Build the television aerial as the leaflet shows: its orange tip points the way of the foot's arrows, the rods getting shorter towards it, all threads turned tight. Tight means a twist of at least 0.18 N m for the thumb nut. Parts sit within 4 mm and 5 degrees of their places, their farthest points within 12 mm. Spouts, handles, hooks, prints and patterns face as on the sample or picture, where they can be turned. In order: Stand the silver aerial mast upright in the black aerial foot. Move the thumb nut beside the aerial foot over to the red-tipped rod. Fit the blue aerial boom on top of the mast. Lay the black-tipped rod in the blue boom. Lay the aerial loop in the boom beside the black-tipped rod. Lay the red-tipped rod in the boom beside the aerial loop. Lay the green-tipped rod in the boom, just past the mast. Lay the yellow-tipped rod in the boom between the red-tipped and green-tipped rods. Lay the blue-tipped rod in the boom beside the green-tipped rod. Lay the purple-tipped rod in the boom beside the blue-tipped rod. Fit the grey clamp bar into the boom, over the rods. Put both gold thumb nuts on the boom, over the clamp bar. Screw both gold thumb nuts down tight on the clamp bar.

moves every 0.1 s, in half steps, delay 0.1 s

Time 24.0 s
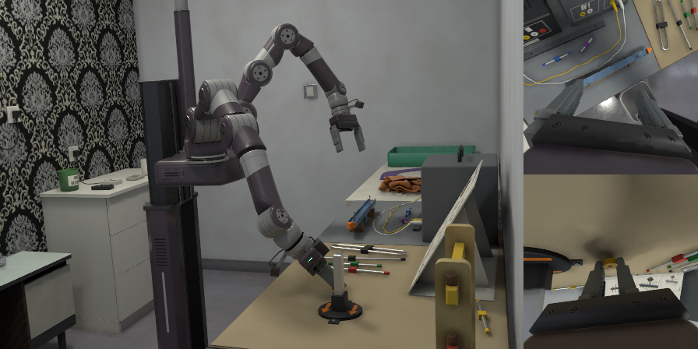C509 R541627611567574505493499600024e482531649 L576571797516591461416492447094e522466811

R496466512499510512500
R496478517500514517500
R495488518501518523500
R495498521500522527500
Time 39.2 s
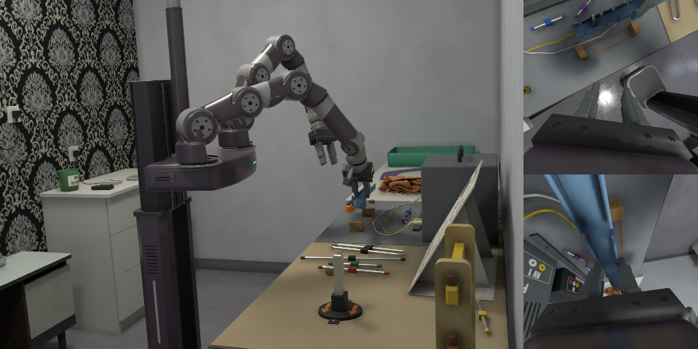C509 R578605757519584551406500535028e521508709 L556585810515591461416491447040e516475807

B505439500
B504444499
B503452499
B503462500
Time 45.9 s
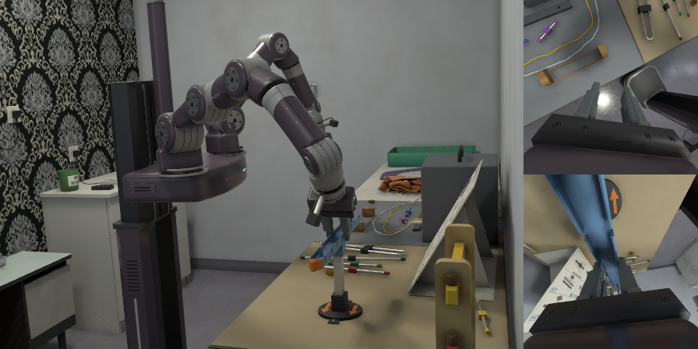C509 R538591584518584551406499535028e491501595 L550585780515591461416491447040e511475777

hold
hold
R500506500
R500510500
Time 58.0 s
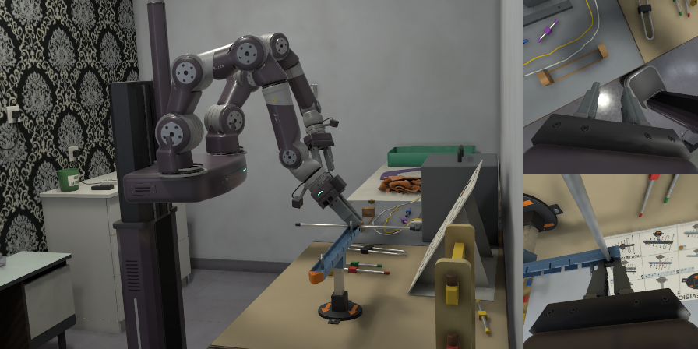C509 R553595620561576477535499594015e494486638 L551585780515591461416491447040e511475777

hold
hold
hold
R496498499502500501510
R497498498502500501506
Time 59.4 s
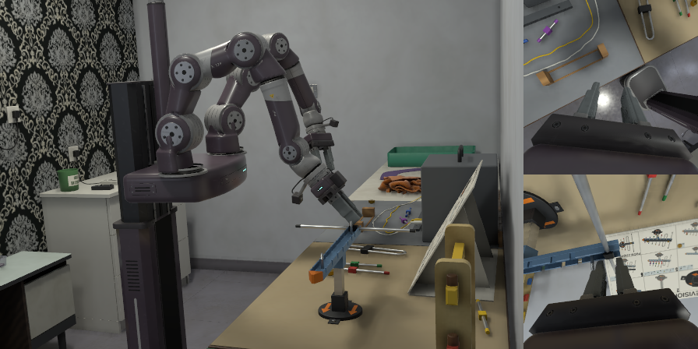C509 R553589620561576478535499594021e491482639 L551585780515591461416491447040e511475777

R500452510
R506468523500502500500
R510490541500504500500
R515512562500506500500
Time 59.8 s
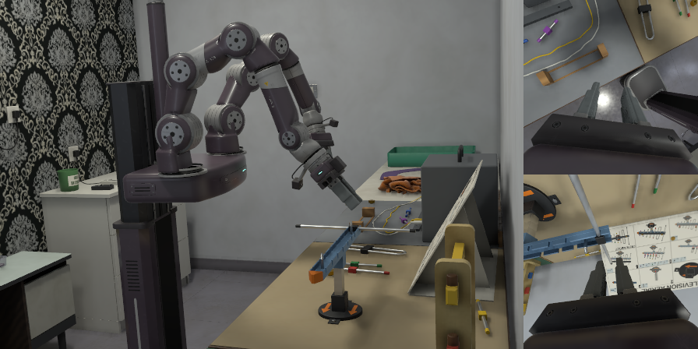C509 R554583626561576477536499593021e488477644 L550585780515591461416491447040e511475777

R516530578498506499540
R518540586498506499540
R518544589500508500540
R520544590501508498515
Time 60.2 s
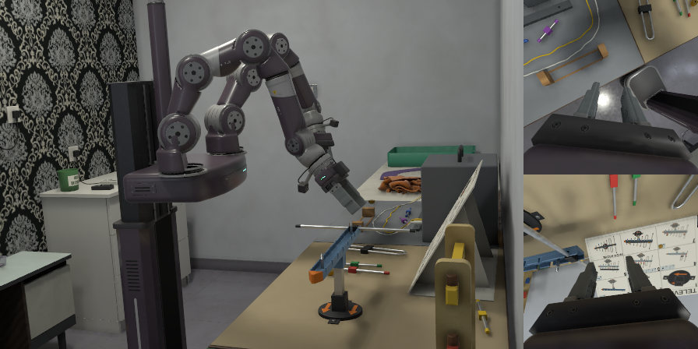C509 R558591644559576473542500591062e497483656 L551585780515591461416491447040e511475777

R517546590501506498500
R518544589500506497500
R518544589500506497500
R518546589501506498500
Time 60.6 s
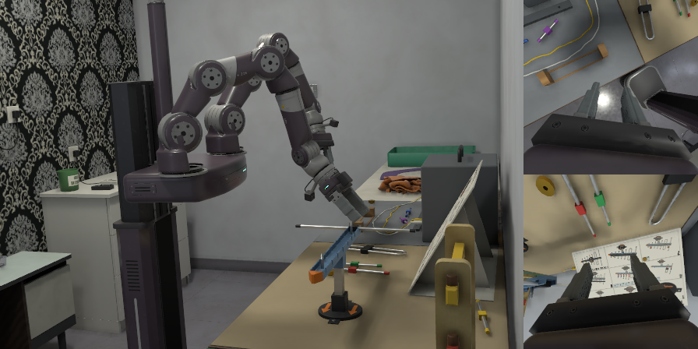C509 R562601663559575469547500588068e503494672 L551585780515591461416491447040e511475777

R520544590501506498500
R520544590500506500500
R518544589500506500500
R518544579501506498500
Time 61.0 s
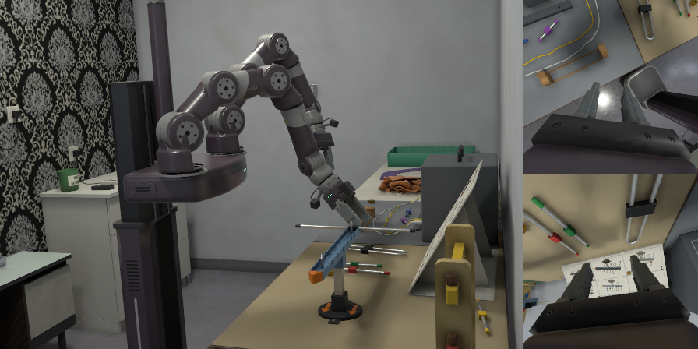C509 R567611683557575465551501586068e506507687 L551585780515591461416491447040e511475777

R516542565501504498500
R514534546501502498500
R511526530501502498500
R505516513
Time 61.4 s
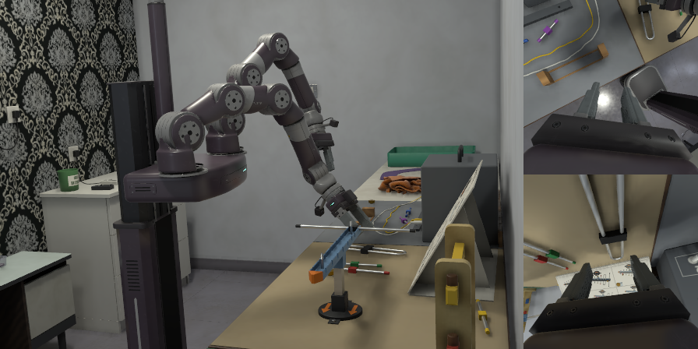C509 R570619695556574463554501584068e506518694 L551585780515591461416491447040e510475777

R500508503
R500502500
hold
hold
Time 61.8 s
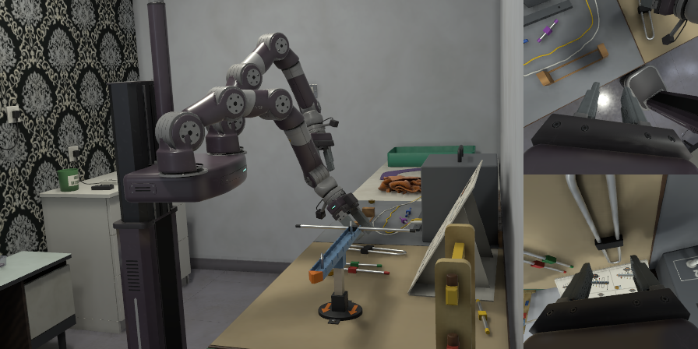C509 R570621695556574464554500584068e507520695 L550585780515591461416491447040e511475777

R501506498
R504516498
R506528499503498500500
R507536497
R505534496
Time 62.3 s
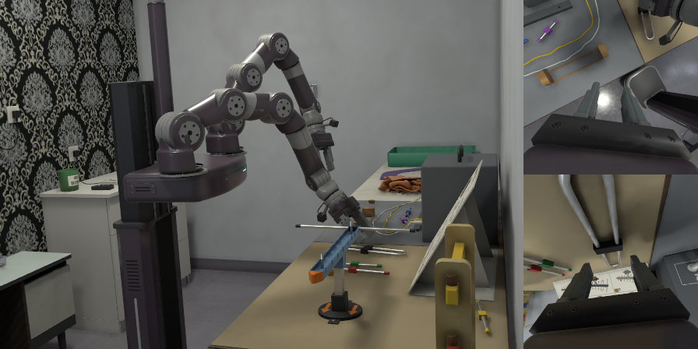C509 R571626695557575465553499585068e508526694 L551585780515591461416491447040e511475777

R503528495
R502518497
R501510498
hold
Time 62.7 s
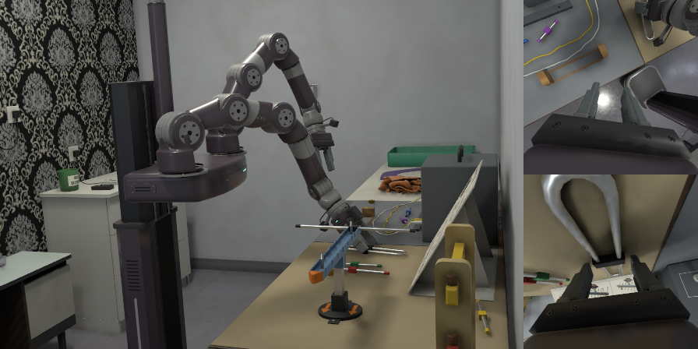C509 R573631695557575465553499585068e509530694 L551585780515591461416491447040e510475777

hold
hold
R497498498500500500460
R497498498500500500460
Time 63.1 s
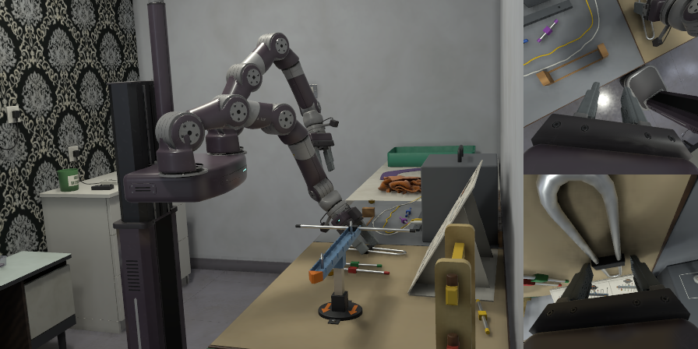C509 R573632695557575465553499585067e509531694 L551585780515591461416491447040e511475777

R498498499500500500460
R498498499500500500490
R498498499500500500490
R498498499500500500490
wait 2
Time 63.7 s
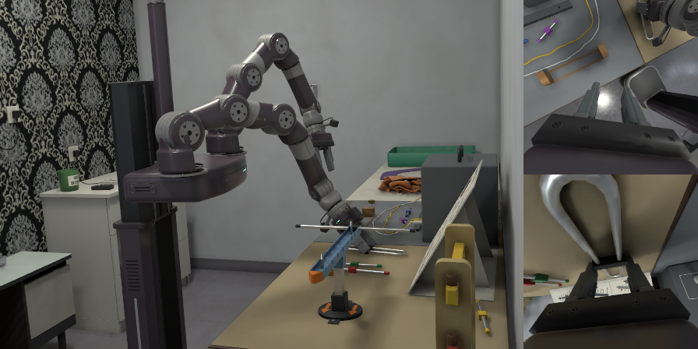C509 R573632695556575465553500585051e509531694 L551585780515591461416491447040e511475777

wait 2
R497490498
R497480498
R496466495
R496454488
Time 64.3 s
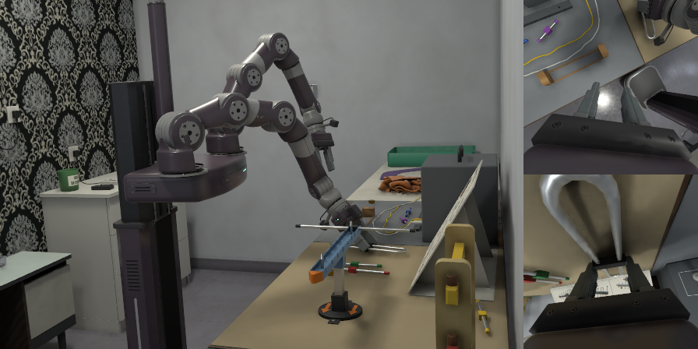C509 R573628694557575465553499585051e508527694 L551585780515591461416491447040e511475777

R491446471500498500500
R486440454500496500500
R479438432500496500500
R473440417499496502500
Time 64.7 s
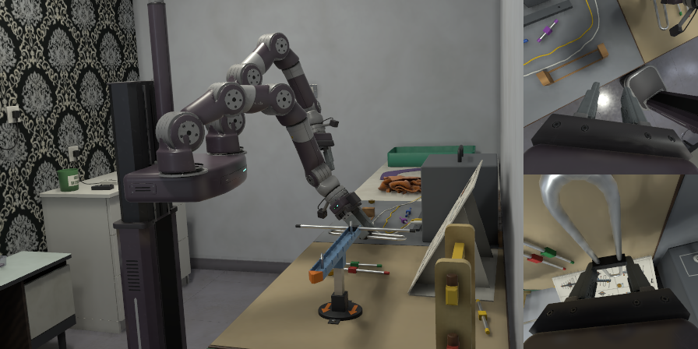C509 R570616685558575467551499586051e508512687 L551585780515591461416491447040e511475777

R470442408499496502500
R469444405500496500500
R469444405498496499500
R469442405497494500500
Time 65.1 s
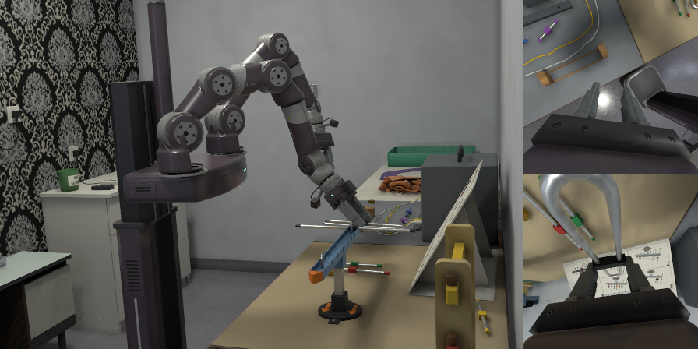C509 R564604666559575470547499588051e505497673 L551585780515591461416491447040e511475777

R469442405499494502500
R470444403500496500500
R470444403500496500500
R469446405499494502500
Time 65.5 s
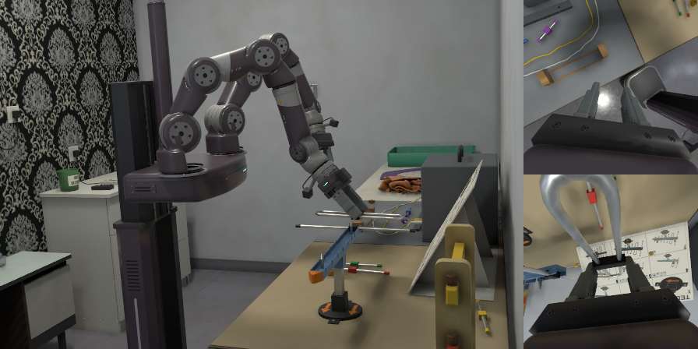C509 R559592646560575473543499590051e497484658 L551585780515591461416491447040e511475777

R469452402499494502500
R468460399500496500500
R466472395498496499500
R467484394498496499500
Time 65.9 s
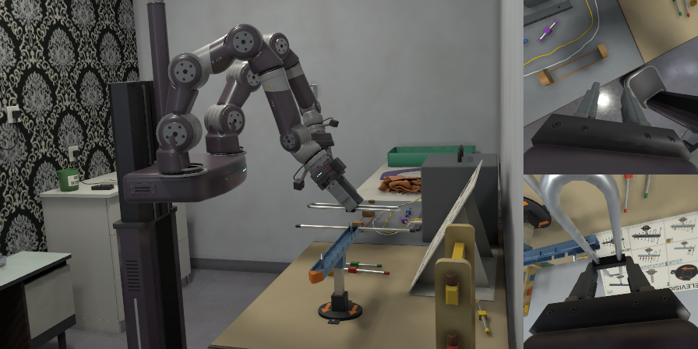C509 R552584624561576475538499592051e488477643 L550585780515591461416491447040e511475777

R468496399500496500500
R470504410500496500500
R477508432500496500500
R483510454
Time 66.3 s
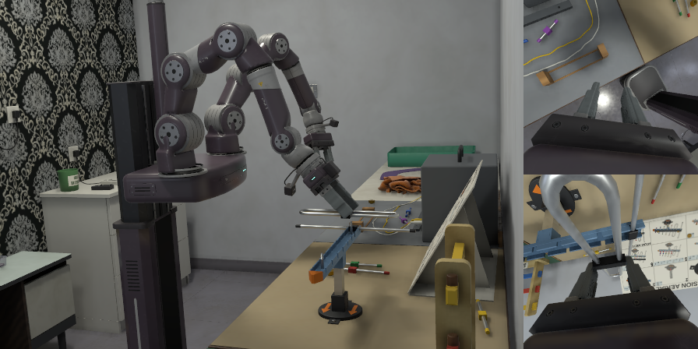C509 R547584606561576478535499594051e484478631 L551585780515591461416491447040e511475777

R491508474
R495504489
hold
R498500499
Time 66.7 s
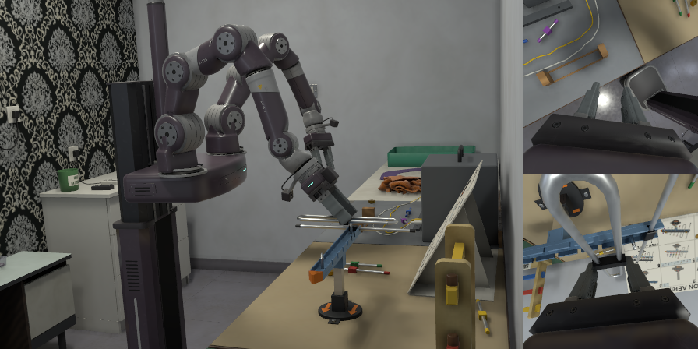C509 R546586602561576478535499594051e484479629 L550585780515591461416491447040e511475777

hold
hold
R497498500
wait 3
R498504499498498499500
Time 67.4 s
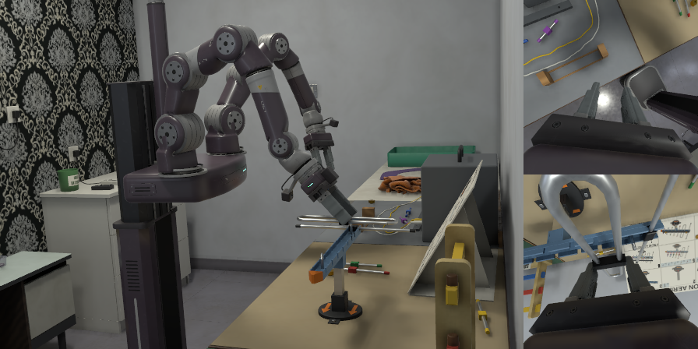C509 R546586602561576478535499594051e484479629 L550585780515591461416491447040e511475777

R498510499
R498516499498500499500
R498524499
R498526499497500500500
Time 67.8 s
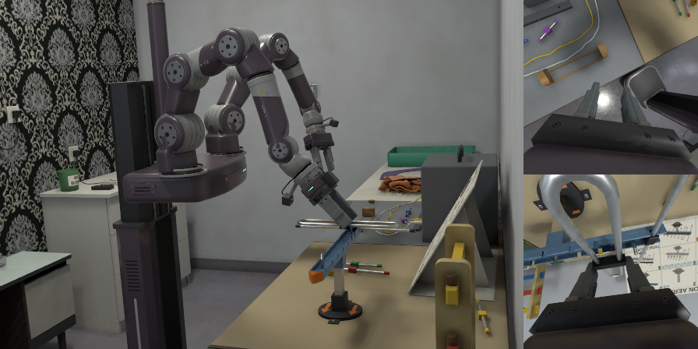C509 R546590602562575477534500594051e486482628 L550585780515591461416491447040e511475777

R498522499
R496520502
R497516500
R498512499
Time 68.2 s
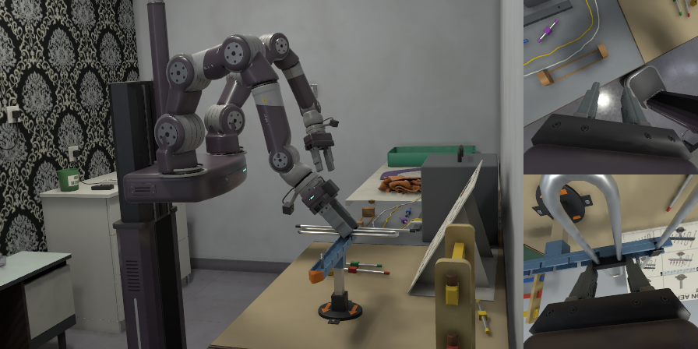C509 R546594602562575477534501594051e489486627 L550585780515591461416491447040e511475777

R498508499
hold
hold
hold
R497498500500500500510
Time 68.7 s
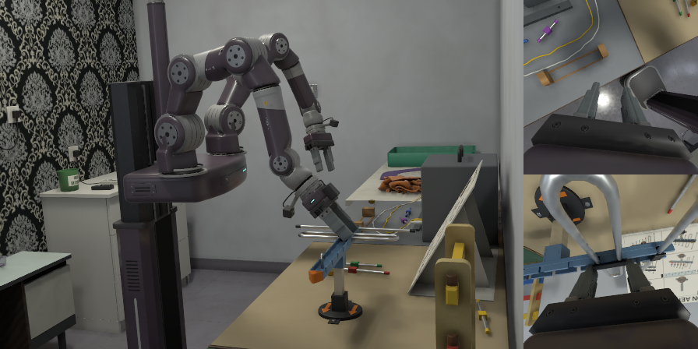C509 R546596602562575477534501594051e490487626 L550585780515591461416491447040e511475777

R497498500500500500507
hold
hold
hold
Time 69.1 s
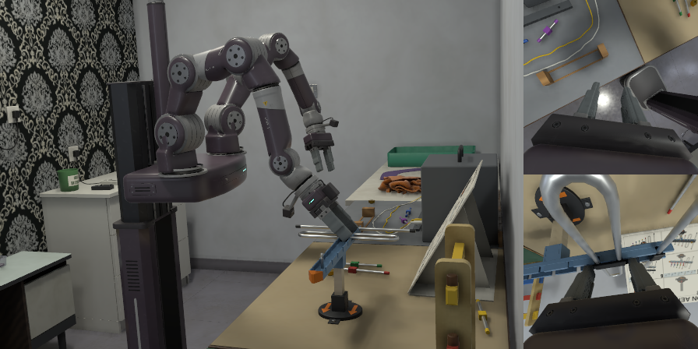C509 R546596603562575477534501594061e489487626 L550585780515591461416491447040e511475777

hold
hold
hold
hold
R498492499
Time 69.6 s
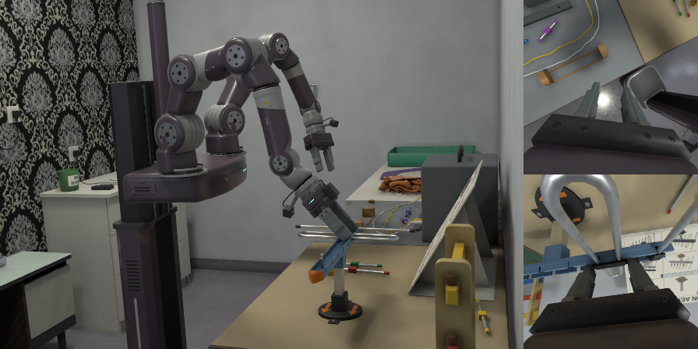C509 R546596603562575477534501594058e489487626 L550585780515591461416491447040e511475777

R498484499
R498472499
R497460500
R498450503
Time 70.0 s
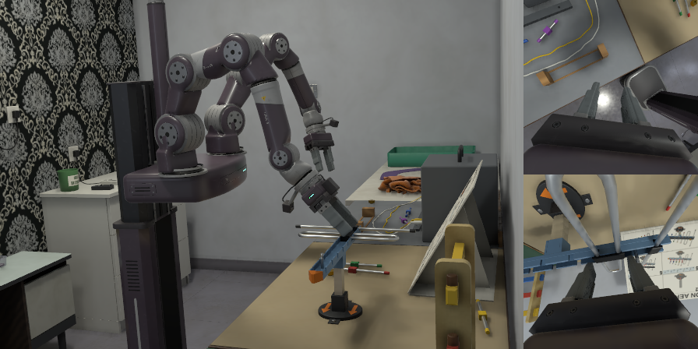C509 R546590603562575476534501594058e487483628 L551585780515591461416491447040e511475777

R500448510
R504454525
R505464542500502500500
R508478565500504500500
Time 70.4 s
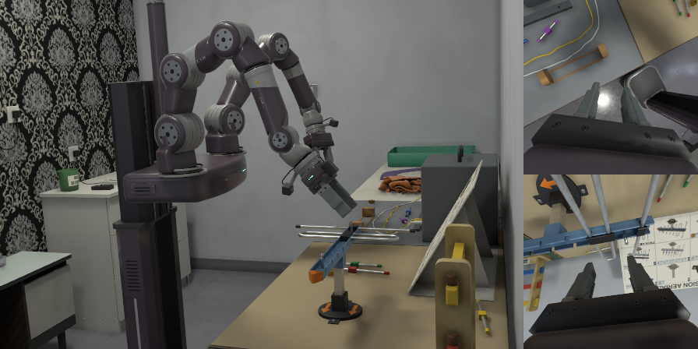C509 R547580608561575476535501594058e482476634 L550585780515591461416491447040e511475777

R511490581501504498474
R510504587501504498500
R511516586501504498500
R509536577500504500500
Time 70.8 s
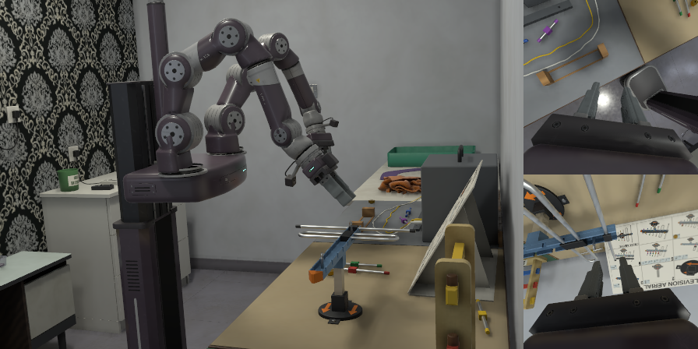C509 R549581626561575474538501592032e485475645 L550585780515591461416491447040e511475777

R507554566501504498500
R505572555501504498500
R505582548501504498500
R505588545501504498500
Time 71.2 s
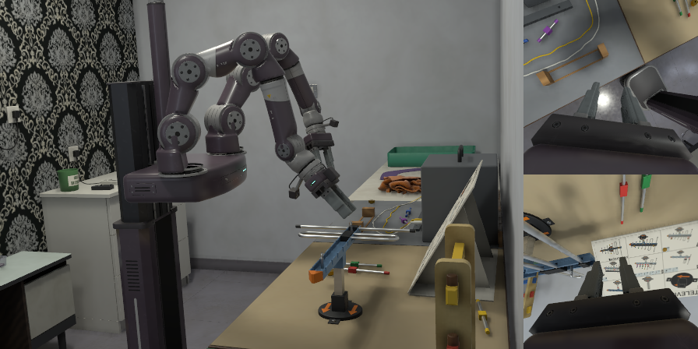C509 R551596639560574471542501591032e496487654 L551585780515591461416491447040e511475777

R503590544501504498500
R502584538503504500500
R503576531503504500500
R502560521
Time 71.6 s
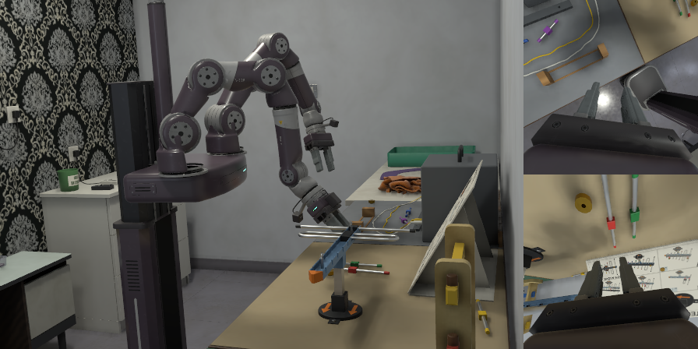C509 R552614648559575469545501589032e504503663 L551585780515591461416491447040e511475777

R502544514501500498500
R501526506
R500512500501500498500
R500504497
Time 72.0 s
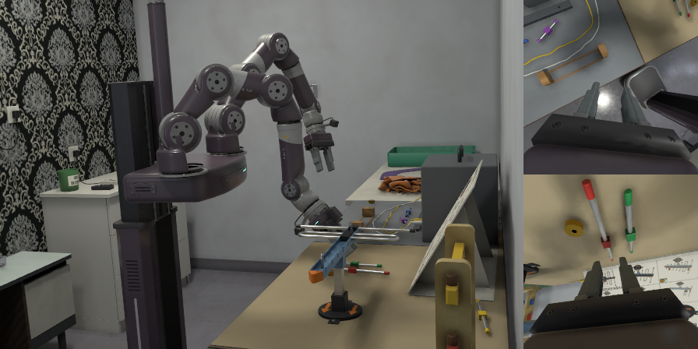C509 R553621650560574469545500589032e507510665 L551585780515591461416491447040e511475777

hold
hold
R500506497
R501516496502500501500
R503528492
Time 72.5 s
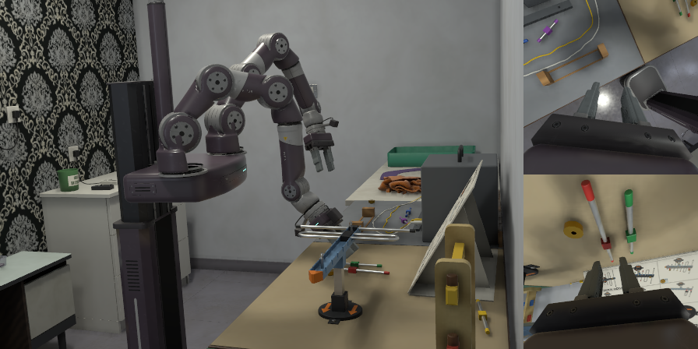C509 R553623650560574470545500589032e507512664 L550585780515591461416491447040e511475777

R503536492
R505534493
R503528495
R502518497
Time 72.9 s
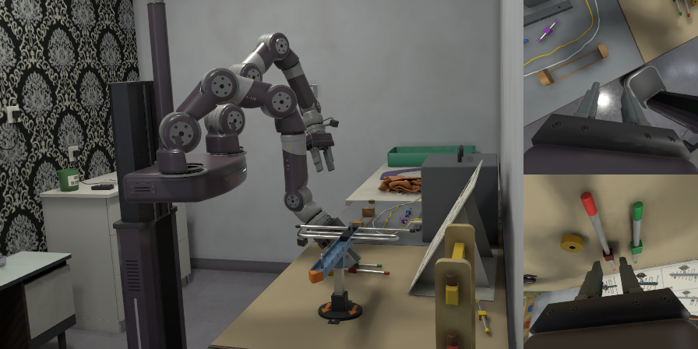C509 R555630648559575470545500589032e509519663 L551585780515591461416491447040e511475777

R500510497
hold
hold
hold
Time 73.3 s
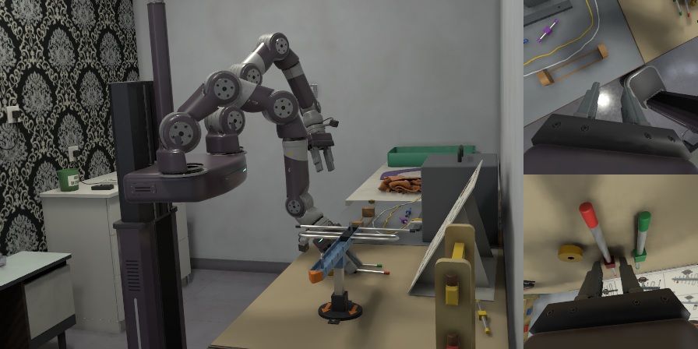C509 R555632648559575470545500589032e510521663 L550585780515591461416491447040e511475777

R498498499500500500468
hold
hold
hold
